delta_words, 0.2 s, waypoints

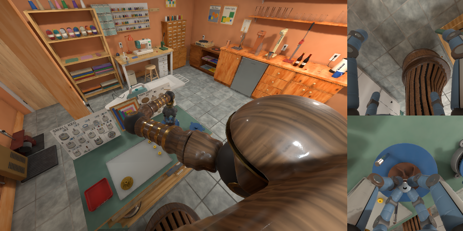R -31 816 723, 0 100 0, 66 0 -75, 20, tips 0 -20 179, 19 0 178, 0 20 178, -20 -1 178. L -463 925 -399, 0 100 0, -76 0 65, 195, tips 0 110 179, 110 0 179, 0 -110 179, -110 0 179. Base. Head -36 46. Camera 1791, 0 72 70, 100 0 0

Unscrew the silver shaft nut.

R near 1 ccw 23 close 15t500519489i476500486m500474484r526501484 L right 0 B500500500
